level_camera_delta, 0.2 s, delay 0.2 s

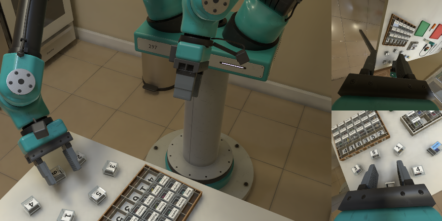R -218 626 498, 49 67 -56, -75 -1 -66, 48. L 45 505 619, -17 87 -47, -31 -50 -81, 48. Camera 1488, 0 67 74, 100 0 0

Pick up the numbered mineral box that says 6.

R477504525500499500495 L500500500489557469500
